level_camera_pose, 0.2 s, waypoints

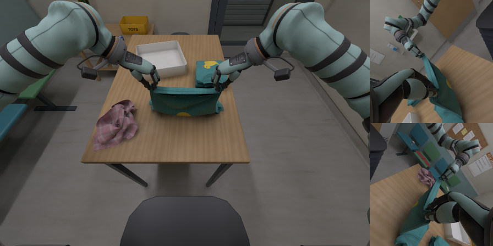R 118 307 328, 0 100 10, -99 -1 13, 0, tips 15 41 104, 21 51 105, 5 48 106. L -114 306 329, 0 100 9, -99 1 -12, 0, tips 14 -41 104, 16 -53 105, 4 -48 105. Base. Head 0 48. Camera 1318, 0 84 54, 100 0 0
R530577332500600510401499513000t500500500i500500500m500500500 L472577332500600509401501488000t500500500i500500500m500500500 B500500500 E500500

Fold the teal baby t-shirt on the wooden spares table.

R530581328500600508401499510000t503532479i495479490m499487493 L471581328500600507400500491000t503468480i501525489m500511494
